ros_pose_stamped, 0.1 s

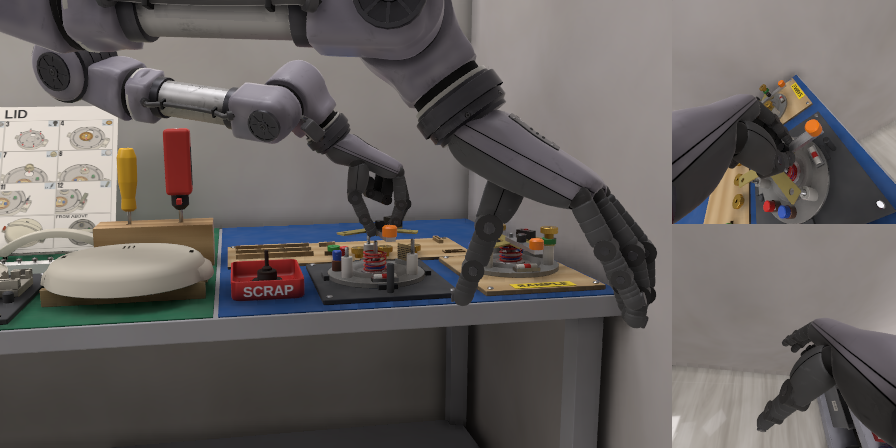R 622 -9 113, 0 0 -100, 100 0 0, 96, tips 15 -12 123, 26 105 124, 5 106 125, -16 106 122, -40 102 103. L 393 416 82, 5 4 -100, -89 -46 -7, 8, tips 15 -35 123, 21 -58 125, 5 -58 125, -12 -43 56, -28 -40 51. Base. Camera 627 -523 253, -30 94 -17, 95 30 -1
right_pose: {position: {x: 0.6225, y: -0.0086, z: 0.1130}, orientation: {x: 0.707, y: 0.707, z: 0.000, w: 0.000}}
right_gripper: {position: 0.0960}
right_thumb: {thumb_x: 0.0150, thumb_y: -0.0120, thumb_z: 0.1231}
right_index: {index_x: 0.0259, index_y: 0.1054, index_z: 0.1244}
right_middle: {middle_x: 0.0050, middle_y: 0.1063, middle_z: 0.1253}
right_ring: {ring_x: -0.0161, ring_y: 0.1062, ring_z: 0.1217}
right_little: {little_x: -0.0397, little_y: 0.1020, little_z: 0.1032}
left_pose: {position: {x: 0.3932, y: 0.4165, z: 0.0817}, orientation: {x: -0.853, y: 0.520, z: -0.012, w: 0.031}}
left_gripper: {position: 0.0083}
left_thumb: {thumb_x: 0.0149, thumb_y: -0.0351, thumb_z: 0.1234}
left_index: {index_x: 0.0215, index_y: -0.0585, index_z: 0.1250}
left_middle: {middle_x: 0.0050, middle_y: -0.0583, middle_z: 0.1249}
left_ring: {ring_x: -0.0117, ring_y: -0.0426, ring_z: 0.0558}
left_little: {little_x: -0.0277, little_y: -0.0401, little_z: 0.0510}
base: {forward: 0.0000, left: 0.0000, turn_left: 0.000}

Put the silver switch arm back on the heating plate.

right_pose: {position: {x: 0.6224, y: -0.0083, z: 0.1130}, orientation: {x: 0.707, y: 0.707, z: 0.000, w: 0.000}}
left_pose: {position: {x: 0.3930, y: 0.4169, z: 0.0786}, orientation: {x: -0.854, y: 0.519, z: -0.014, w: 0.030}}
left_gripper: {position: 0.0000}
left_thumb: {thumb_x: 0.0178, thumb_y: -0.0571, thumb_z: 0.1143}
left_index: {index_x: 0.0205, index_y: -0.0464, index_z: 0.1199}
left_middle: {middle_x: 0.0050, middle_y: -0.0469, middle_z: 0.1194}
left_ring: {ring_x: -0.0116, ring_y: -0.0426, ring_z: 0.0558}
left_little: {little_x: -0.0273, little_y: -0.0393, little_z: 0.0517}
